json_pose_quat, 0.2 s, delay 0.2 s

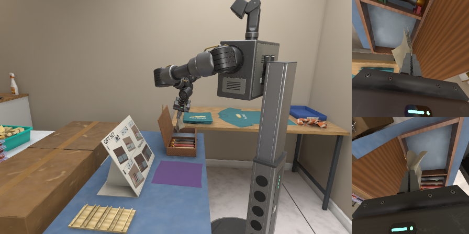R 598 -119 184, 8 31 -95, -83 -50 -24, 3. L 546 -41 186, 41 -18 -89, 75 62 22, 3. Base. Camera -416 1183 622, 60 -75 -27, -78 -63 1
{"right": {"position": [0.598, -0.119, 0.184], "rotation": [0.159, -0.865, 0.473, 0.040], "gripper": 0.003}, "left": {"position": [0.546, -0.041, 0.186], "rotation": [0.231, 0.434, 0.870, 0.014], "gripper": 0.003}, "base": [0.000, 0.000, 0.000]}

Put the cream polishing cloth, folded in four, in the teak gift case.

{"right": {"position": [0.608, -0.113, 0.134], "rotation": [0.179, -0.862, 0.474, 0.028], "gripper": 0.000}, "left": {"position": [0.555, -0.035, 0.135], "rotation": [0.241, 0.431, 0.869, 0.036], "gripper": 0.006}, "base": [0.000, 0.000, -0.001]}
